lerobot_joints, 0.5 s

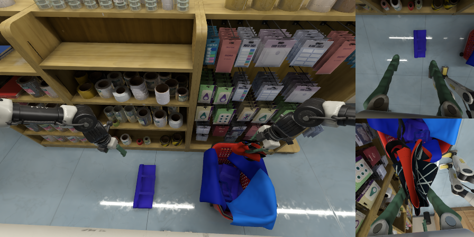R joints 101 52 -117 93 -43 2 -142, 497 -351 786, 1 26 -96, -100 -3 -2, 8. L joints 97 42 -123 92 -46 -18 129, 484 364 721, 7 4 -100, -16 -99 -5, 90. Torso joints 497. Camera 173 2 1485, 59 2 -81, 4 -100 0
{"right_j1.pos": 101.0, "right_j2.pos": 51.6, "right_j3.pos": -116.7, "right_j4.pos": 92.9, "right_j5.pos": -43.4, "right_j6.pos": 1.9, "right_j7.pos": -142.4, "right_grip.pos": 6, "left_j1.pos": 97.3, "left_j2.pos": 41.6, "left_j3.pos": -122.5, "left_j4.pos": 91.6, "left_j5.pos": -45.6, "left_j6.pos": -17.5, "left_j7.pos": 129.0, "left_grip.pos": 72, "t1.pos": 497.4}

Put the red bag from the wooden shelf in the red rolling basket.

{"right_j1.pos": 101.0, "right_j2.pos": 52.9, "right_j3.pos": -119.6, "right_j4.pos": 91.6, "right_j5.pos": -45.2, "right_j6.pos": -10.2, "right_j7.pos": -139.4, "right_grip.pos": 4, "left_j1.pos": 89.0, "left_j2.pos": 38.4, "left_j3.pos": -122.6, "left_j4.pos": 86.1, "left_j5.pos": -44.8, "left_j6.pos": -22.9, "left_j7.pos": 140.5, "left_grip.pos": 72, "t1.pos": 496.8}
